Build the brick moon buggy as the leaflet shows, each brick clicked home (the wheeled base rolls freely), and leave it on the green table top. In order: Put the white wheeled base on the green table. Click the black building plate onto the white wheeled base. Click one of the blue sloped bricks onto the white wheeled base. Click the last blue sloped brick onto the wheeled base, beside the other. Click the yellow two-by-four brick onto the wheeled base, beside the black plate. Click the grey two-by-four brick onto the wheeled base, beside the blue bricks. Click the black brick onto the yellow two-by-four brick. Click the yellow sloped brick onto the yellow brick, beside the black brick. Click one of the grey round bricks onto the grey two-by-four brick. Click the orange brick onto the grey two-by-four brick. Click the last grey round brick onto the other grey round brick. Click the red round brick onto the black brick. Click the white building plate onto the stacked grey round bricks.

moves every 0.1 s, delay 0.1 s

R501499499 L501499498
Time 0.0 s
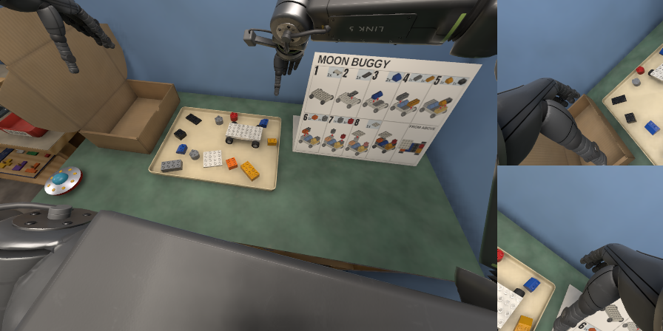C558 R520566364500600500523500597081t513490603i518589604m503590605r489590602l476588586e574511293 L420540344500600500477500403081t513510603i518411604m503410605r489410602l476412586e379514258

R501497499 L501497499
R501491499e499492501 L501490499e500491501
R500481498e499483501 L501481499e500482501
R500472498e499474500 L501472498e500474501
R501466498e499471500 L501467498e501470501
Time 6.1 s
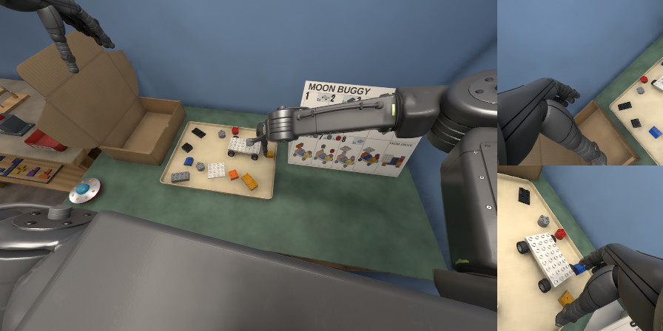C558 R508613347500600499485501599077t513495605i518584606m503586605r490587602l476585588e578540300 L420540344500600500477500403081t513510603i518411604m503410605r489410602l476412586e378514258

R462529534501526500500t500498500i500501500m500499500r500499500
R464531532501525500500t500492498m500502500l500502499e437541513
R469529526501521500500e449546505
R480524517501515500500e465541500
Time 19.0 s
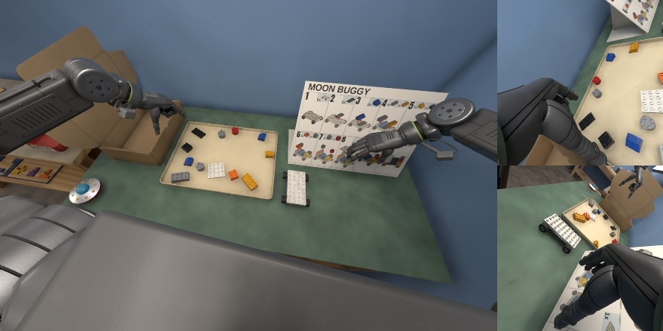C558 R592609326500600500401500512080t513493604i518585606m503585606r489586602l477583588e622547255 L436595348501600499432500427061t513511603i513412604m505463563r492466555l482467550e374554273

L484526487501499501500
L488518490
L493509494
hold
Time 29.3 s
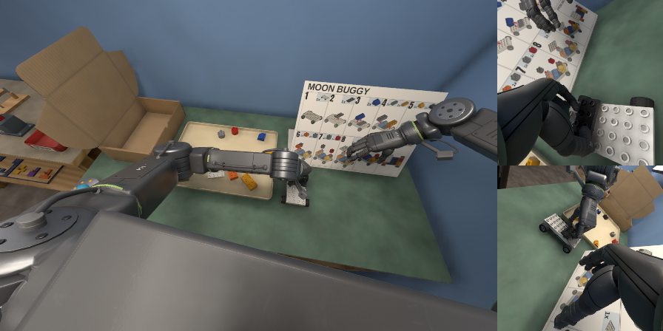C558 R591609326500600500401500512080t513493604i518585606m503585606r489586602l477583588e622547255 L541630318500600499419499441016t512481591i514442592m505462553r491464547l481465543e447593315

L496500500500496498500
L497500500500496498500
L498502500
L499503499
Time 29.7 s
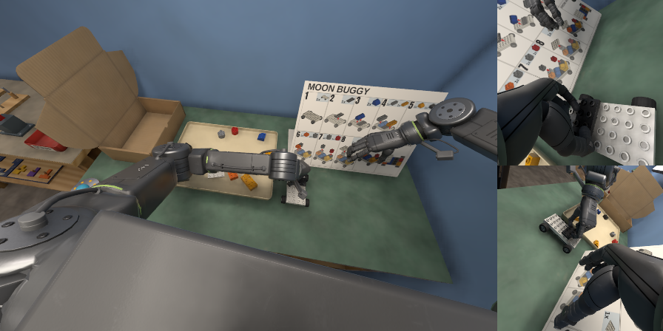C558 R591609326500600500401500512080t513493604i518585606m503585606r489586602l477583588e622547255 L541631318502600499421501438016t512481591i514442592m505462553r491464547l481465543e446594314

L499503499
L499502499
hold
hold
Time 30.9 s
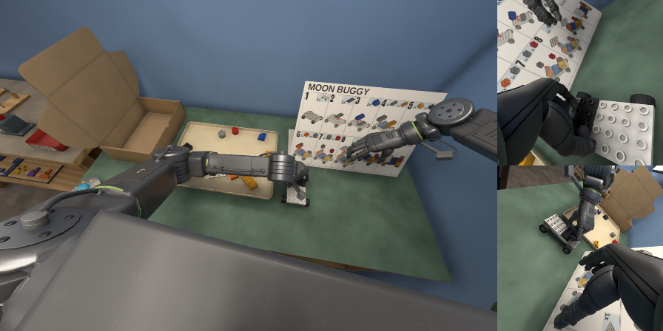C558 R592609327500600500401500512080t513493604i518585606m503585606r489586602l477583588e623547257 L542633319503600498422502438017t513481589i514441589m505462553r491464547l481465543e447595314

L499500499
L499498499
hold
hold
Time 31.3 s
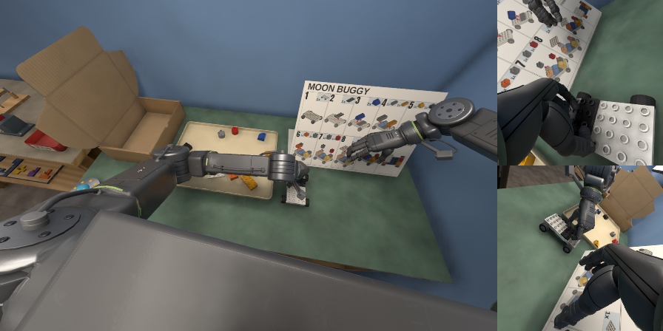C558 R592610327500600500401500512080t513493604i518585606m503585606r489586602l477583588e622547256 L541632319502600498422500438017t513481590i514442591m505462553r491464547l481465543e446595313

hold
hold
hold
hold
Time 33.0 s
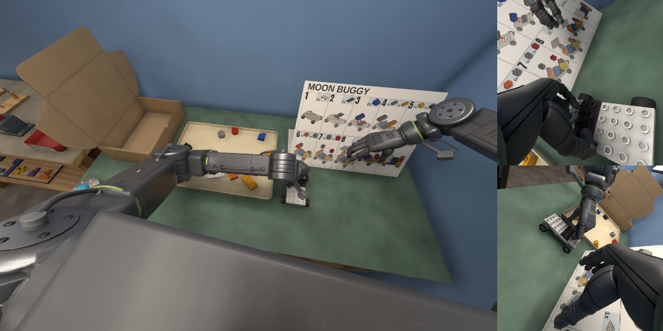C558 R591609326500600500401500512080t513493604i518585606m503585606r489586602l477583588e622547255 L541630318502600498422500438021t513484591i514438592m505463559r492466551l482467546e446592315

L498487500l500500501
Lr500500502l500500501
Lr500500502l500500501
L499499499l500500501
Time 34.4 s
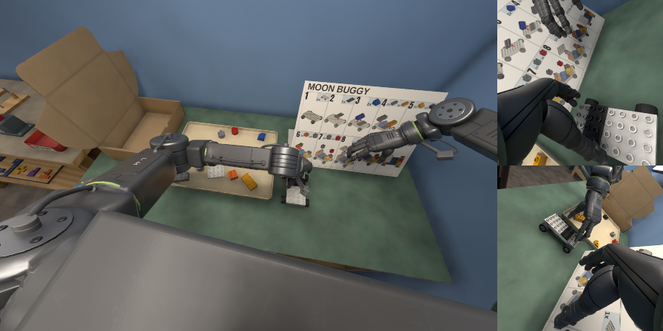C558 R591609326500600500401500512080t513493604i518585606m503585606r489586602l477583588e622547255 L541625318502600498422500438081t513508604i519411604m505415605r492466555l482467550e446588318

hold
L497499500t500492501i500503501m500504500
L491499502500498500500t500488501i500509501m500510500e493493504
L482499504500496500500t500488501i500511501m500511500e485486508
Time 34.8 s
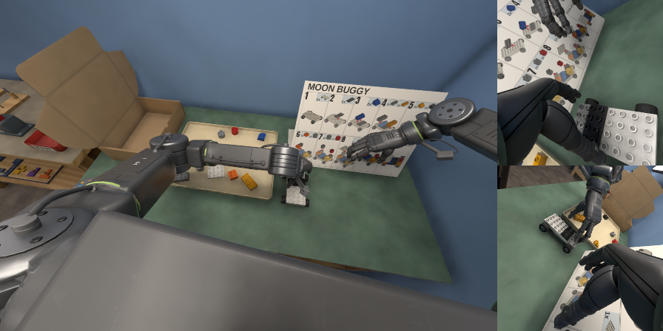C558 R591609326500600500401500512080t513493604i518585606m503585606r489586602l477583588e622547255 L540625318502600498422500438075t513503604i520415606m506416606r492467555l482467550e446588318

L468499507501493500500t500495500i500510500m500510500e473478511
L454499510501491500500t500496500i500503500m500505500e460479507
L440499513500488500500t500499500i500499500m500500499e446483500
L429500516500486501500t500492500i500502500m500502500e436486492
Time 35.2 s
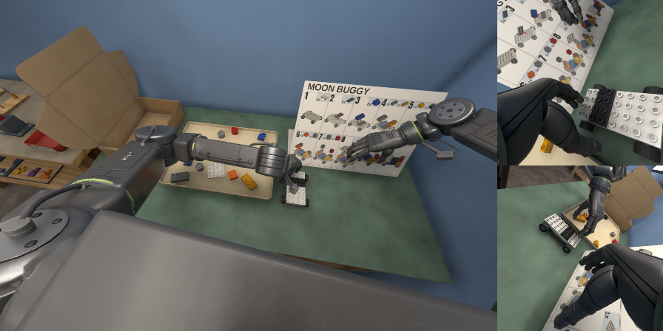C558 R591610326500600500401500512080t513493604i518585606m503585606r489586602l477583588e622547255 L528625322502600499428501431061t513497605i520423606m505424605r492467555l482467550e435582320

L422500517500485501500t500499500i500502500m500501500e431487484
L419500518500484501500t500496500i500501500m500503500e429484478
L418500518500484501500t500503500i500501500m499500500e429481472
L418500518500483501500m500499500e432478467
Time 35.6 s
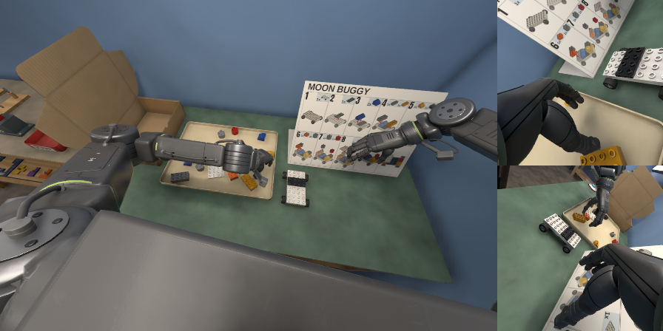C558 R592609326500600500401500512080t513493604i518585606m503585606r489586602l477583588e622547255 L504625327502600499440501420056t513493605i520425606m505426605r492467555l482467550e412577314

L418501518501483501500m500499500e435475463
L418502518501483501500e440474458
L418502519501483502500e445472456
L418502518500484502500
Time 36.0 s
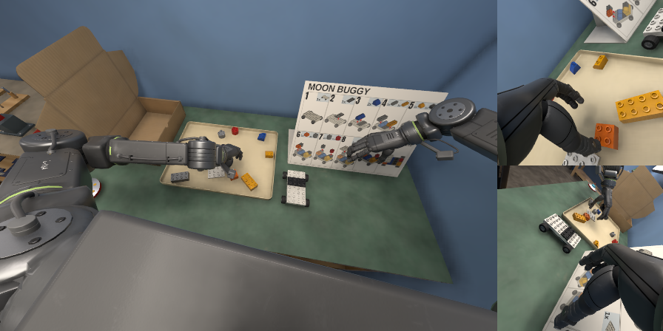C558 R592609326500600500401500512080t513493604i518585606m503585606r489586602l477583588e622547255 L478626334502600500456501410058t513496605i520425606m505425605r492467555l482467550e392569301

L418503518500484502500
L420504518500484501500
L427505517500485501500
L436506514500487501500
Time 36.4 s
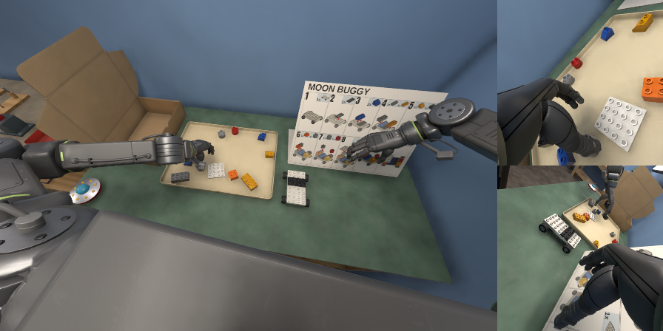C558 R592609326500600500401500512080t513493604i518585606m503585606r489586602l477583588e622547256 L453627340501600500472500404058t513496605i520425606m505425605r492467555l482467550e380559288

L450506511501490501500
L462506508501492501500
L476506505
L486505503
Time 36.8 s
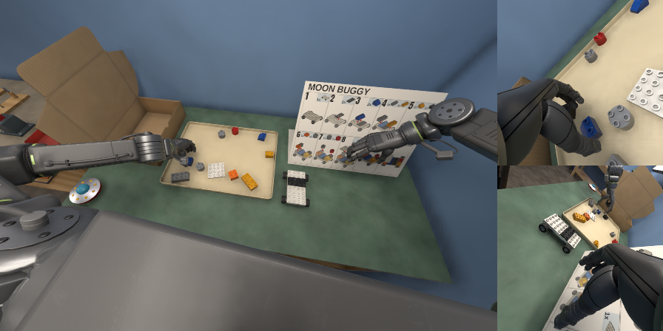C558 R592609327500600500401500512080t513493604i518585606m503585606r489586602l477583588e622547256 L439629343500600501482501402058t513496605i520425606m505425605r492467555l482467550e377555282

L494504500
L497502499500499500500
hold
hold
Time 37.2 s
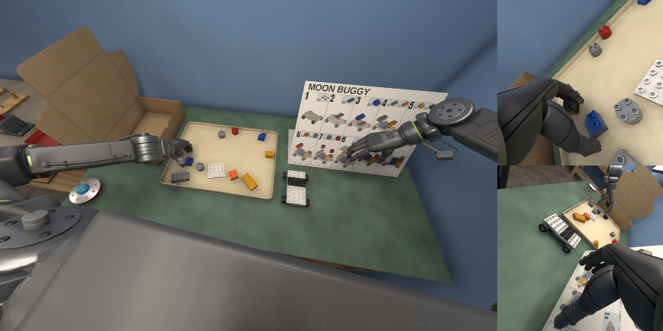C558 R592610327500600500401500512080t513493604i518585606m503585606r489586602l477583588e622547256 L438631343500600501483501401058t513496605i520425606m505425605r492467555l482467550e377555281

hold
hold
hold
L501499499
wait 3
L500505500t500497500i500502500m500503500
L500510500t500496500i500504500m500505500
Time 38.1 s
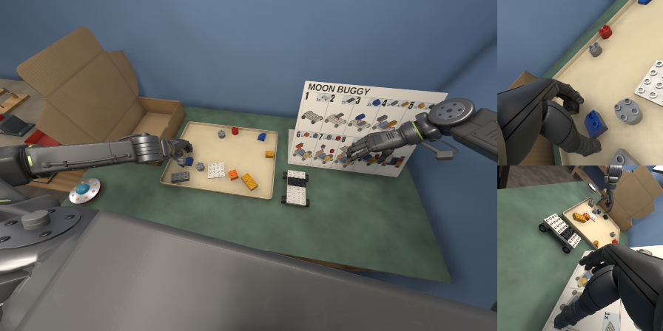C558 R592609327500600500401500512080t513493604i518585606m503585606r489586602l477583588e622547256 L438630343500600501483501401058t513496605i520425606m505425605r492467555l482467550e377555281

L500514501499500500500t500496500m500505500
L500514500t500496500i500504500m500505500
L500512500t500496500i500504500m500505500
L500509499t500496500i500504500m500505500
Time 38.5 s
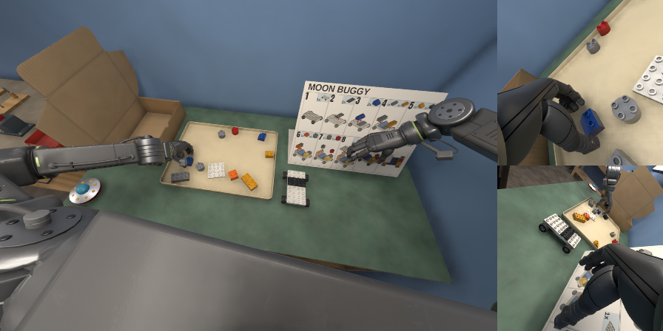C558 R592609327500600500401500512080t513493604i518585606m503585606r489586602l477583588e622547256 L438635344500600500483500401048t513491605i520430606m505431605r492467555l482467550e378557283

Lt500496500i500504500m500505500
Lt500496500i500505500m500505500
Lt500496500i500505500m500505500
Lt500496500i500506500m500505500
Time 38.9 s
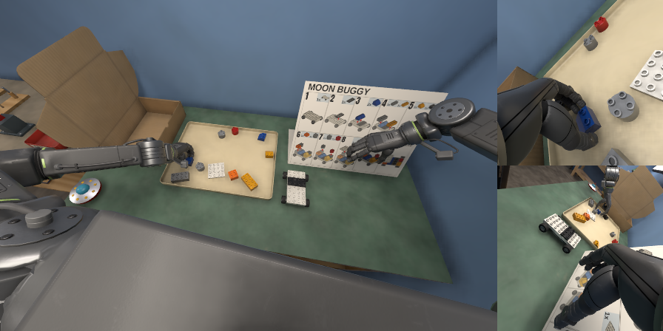C558 R592609327500600500401500512080t513493604i518585606m503585606r489586602l477583588e622547256 L438636344500600500483500401037t513487605i520436606m505438605r492467555l482467550e378558283

Lt500496500i500506500m500505500
Lt500496500i500506500m500505500
Lt499500500i500506500m500501500
Lt500498499i500502499m500501499
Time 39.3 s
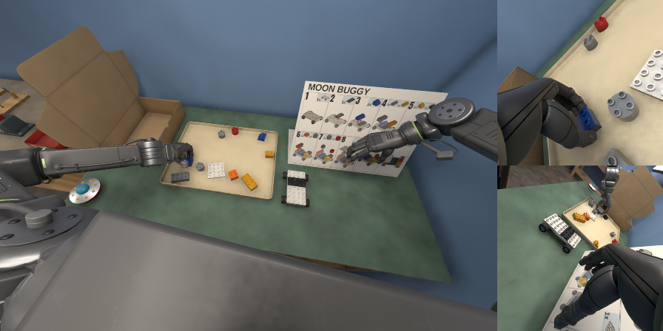C558 R592609327500600500401500512080t513493604i518585606m503585606r489586602l477583588e622547256 L438636344500600500483500401029t513484605i520442606m505442606r492467555l482467550e378558283

Lt501487497i500505498m500505498r500500499l500500499
Lt502476494i499509497m500510496r500500497l500500498
Lt503472491i498513496m499513495l501500498
Lm499513495l501499498
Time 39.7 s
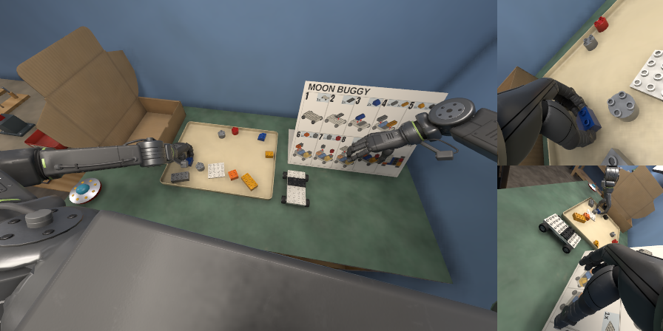C558 R592609327500600500401500512080t513493604i518585606m503585606r489586602l477583588e622547256 L438636344500600500483500401027t513482604i520443605m505443605r492467553l482467548e378558283

L500498499i498514496r500500498l501499498
L501492500m500513495r500500498
L504484500500502500500r500500498l500500498
L514473501500506500500
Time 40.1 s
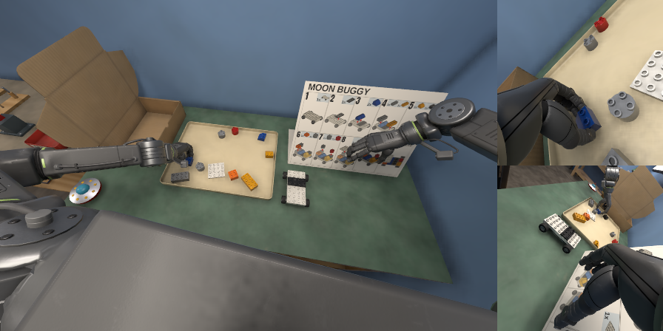C558 R592609327500600500401500512080t513493604i518585606m503585606r489586602l477583588e622547256 L438635344500600500483500401026t513481604i519443605m505443605r492466551l482466546e378557283

L527466501500512500500r500500498l500500498
L546463501501520500500
L563466499500527500500
L574472495500531500500r500499499l500499499e523516537
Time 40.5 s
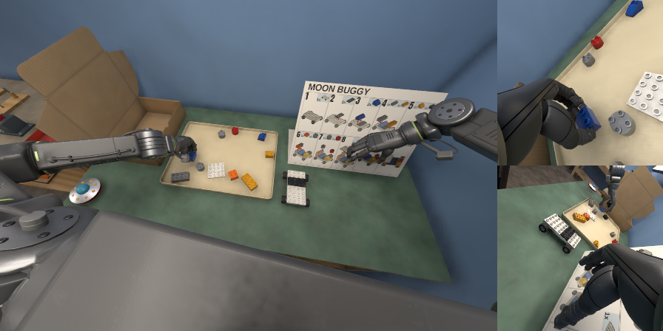C558 R592609327500600500401500512080t513493604i518585606m503585606r489586602l477583588e622547256 L447625345500600500469500405026t513481604i519443605m505443605r492467549l482466544e379557287

L580479491500534500500e530517544
L582485486500535500500
L583490482500536500500
L582494478500535500500t502474492r500499499l500500499
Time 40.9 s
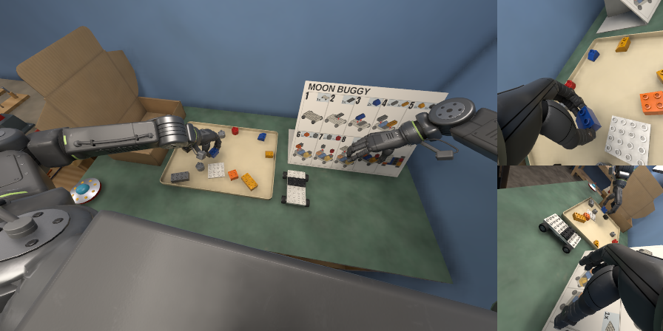C558 R592609326500600500401500512080t513493604i518585606m503585606r489586602l477583588e622547255 L472619342499600500437499422026t513481604i519443605m505443605r492466548l482465543e389563300

L582497475500535500500
L580500471500534499500e556517541
L580502468501534499500e561513539
L578504464501533499500
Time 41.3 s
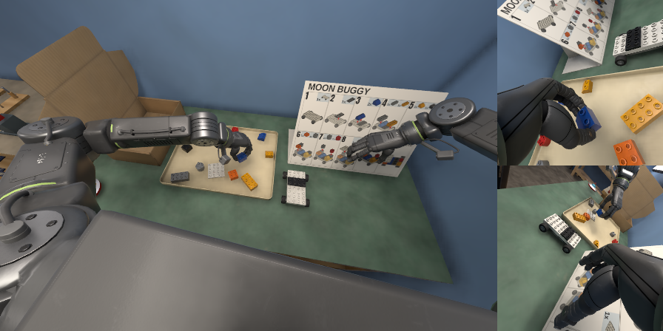C558 R592609326500600500401500512080t513493604i518585606m503585606r489586602l477583588e622547255 L498618334499600500413499451026t513482604i519443605m505443605r492465547l482465543e406569314

L577506462500532499500
L574508459500531500500
L572510457500530500500
L565511458500527499500
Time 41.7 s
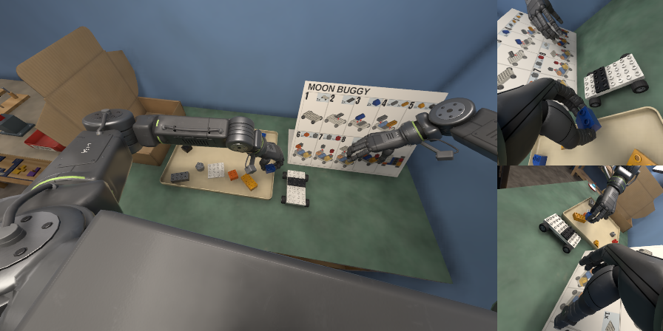C558 R592610326500600500401500512080t513493604i518585606m503585606r489586602l477583588e622547255 L523620323498600501401499484026t513482604i519443605m505443605r492465547l482465543e428573323

L556511462500524499500
L543511468500518499500
L531510475500513499500
L519510483500508499500
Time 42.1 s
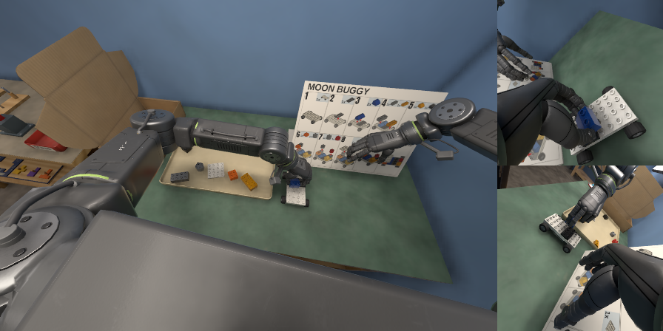C558 R591610326500600500401500512080t513493604i518585606m503585606r489586602l477583588e622547255 L540624311499600501401499510026t513482604i519443605m505443605r492465547l482465543e445576324

L510508490500505499500
L504505495
hold
hold
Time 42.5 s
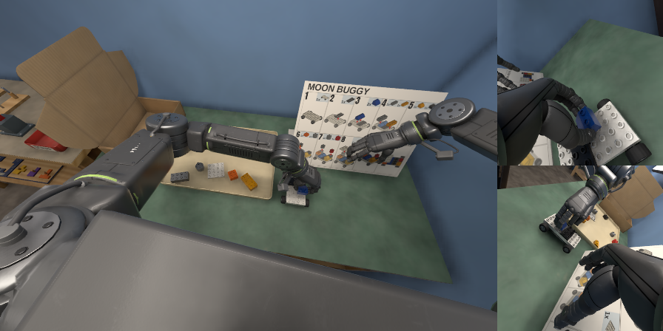C558 R591610326500600500401500512080t513493604i518585606m503585606r489586602l477583588e622547255 L544627308499600501401499516026t513482604i519443605m505443605r492465547l482465543e448577324

hold
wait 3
L498499499e500496502
hold
hold
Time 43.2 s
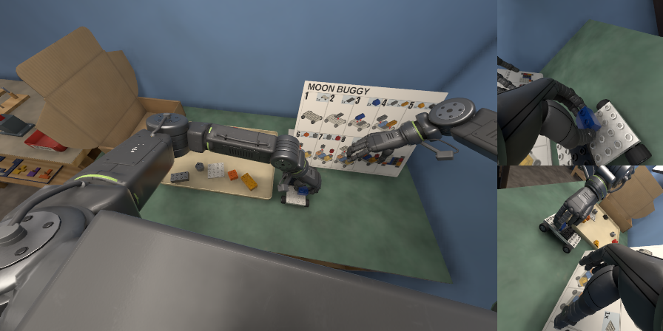C558 R591609326500600500401500512080t513493604i518585606m503585606r489586602l477583588e622547255 L544626308500600501401500516026t513482604i519443605m505443605r492465547l482465543e448577324

hold
hold
L498501501500502500500
L498503502499504499500
L499504502499504499500
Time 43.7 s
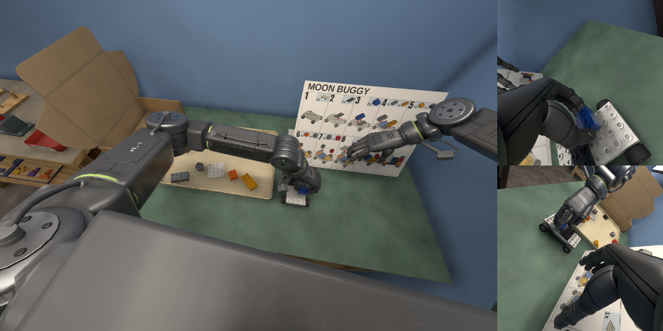C558 R591609326500600500401500512080t513493604i518585606m503585606r489586602l477583588e622547255 L544627308500600501401499517026t513482604i519443605m505443605r492465547l482465543e448576324

L499504501
hold
L499501500
L499502500
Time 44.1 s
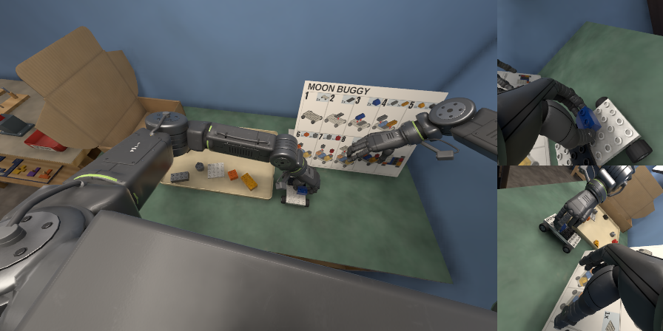C558 R591609326500600500401500512080t513493604i518585606m503585606r489586602l477583588e622547255 L544628309500600500402500519026t513482604i519443605m505443605r492465547l482465543e448576324

L499502500
L499502499
hold
hold
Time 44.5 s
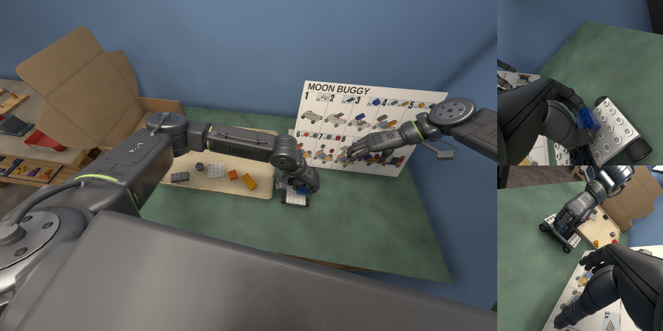C558 R591609326500600500401500512080t513493604i518585606m503585606r489586602l477583588e622547255 L544629309500600500402500519026t513482604i519443605m505443605r492465547l482465543e448577324

Lt501473491r499499499
hold
hold
L499504500t503465485i499518493m499517492
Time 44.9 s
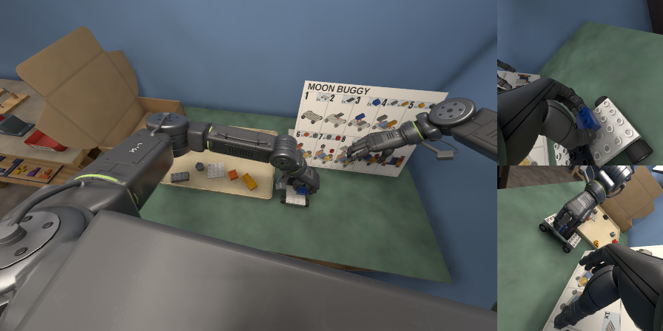C558 R591609326500600500401500512080t513493604i518585606m503585606r489586602l477583588e622547255 L544629309500600500402500519026t513482604i519443605m505443605r491464547l482465542e448577324

L498508500t503463484i498519493m499518492
L498512499t503462483
L498514499
hold
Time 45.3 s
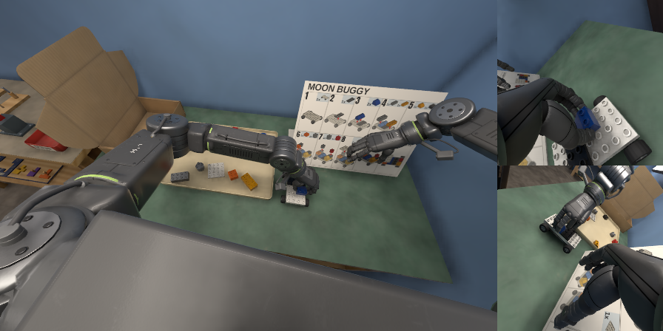C558 R592609327500600500401500512080t513493604i518585606m503585606r489586602l477583588e622547256 L544630309501600500402501519025t512481604i518443605m504444604r491464547l482465542e448578324

hold
L498507500
L498502500
L498501500
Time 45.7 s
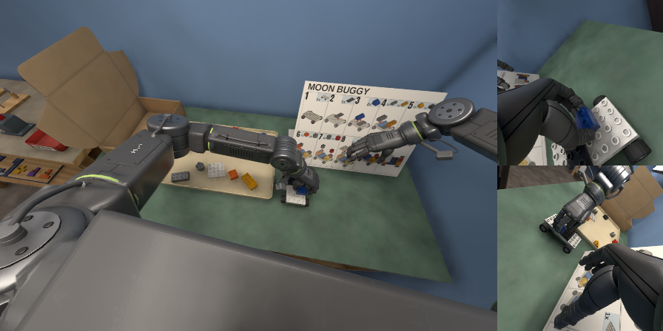C558 R592610327500600500401500512080t513493604i518585606m503585606r489586602l477583588e622547256 L544630309500600501402500519025t512481604i518443605m504444604r491464547l482465542e448578324

hold
L498501499500500500500
hold
hold
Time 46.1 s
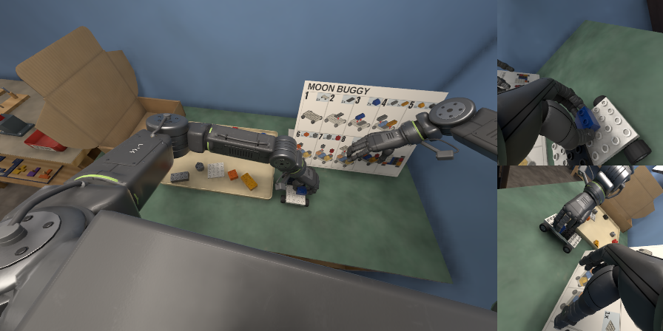C558 R591609326500600500401500512080t513493604i518585606m503585606r489586602l477583588e622547256 L544630309500600500402500519025t512481604i518443605m504444605r491464547l482465542e448577324

hold
hold
L499501500t504471489i499515495m501514494
L499500500t501489498i500505499m500505499
Lt500501500i500499500m499500500
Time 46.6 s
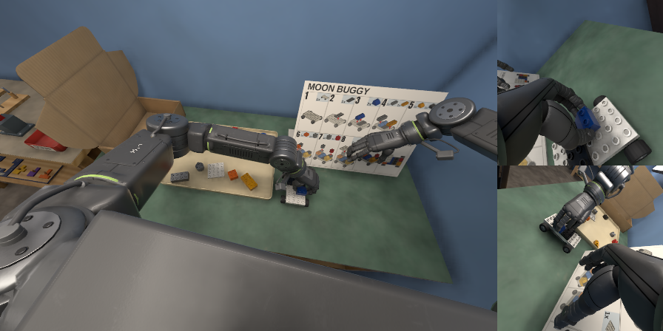C558 R591609326500600500401500512080t513493604i518585606m503585606r489586602l477583588e622547255 L544630309500600500402500520026t513482604i518443605m504443605r491464547l482465542e448577324

Li500499500m499499500
Lt500501500i500498500m500498500
Lt500502500i500498500m500498500
Lt500505500i500494500m500494500r500501501l500500501
Lt500508500i500492500m501492500l501502502
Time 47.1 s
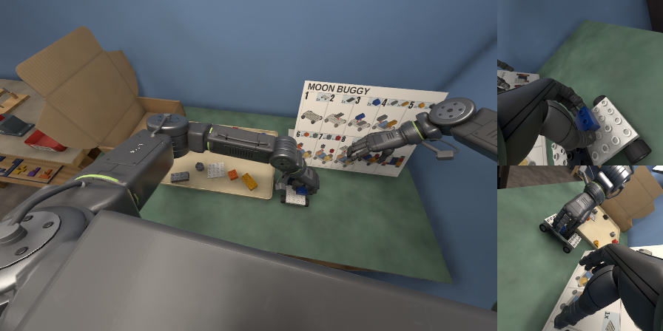C558 R591609326500600500401500512080t513493604i518585606m503585606r489586602l477583588e622547255 L544630309500600500402500520032t512484604i519440605m503440605r491464547l482465542e448577324

L499497499i501494500r500501505l500501503
L499493499t500502500m502497500l501501505
L499486499t501499500m501499500
L497480501r501502503l501501503
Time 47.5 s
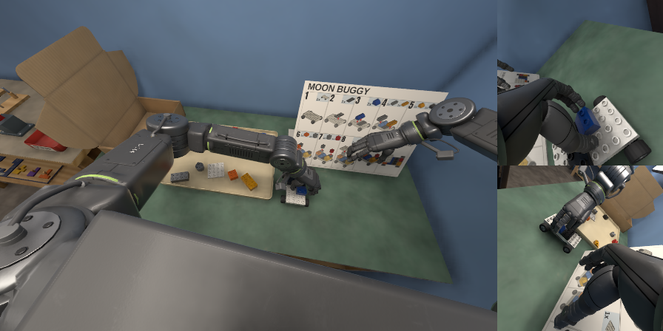C558 R591609326500600500401500512080t513493604i518585606m503585606r489586602l477583588e622547255 L544629309500600500402500519045t512491604i519433605m505433605r491465551l482467547e448577324

L490480509500501501500r500501503l500501502
L480483519500501502500t500499500
L469488533501502504500l500500501
L461492544501502506500r500500501
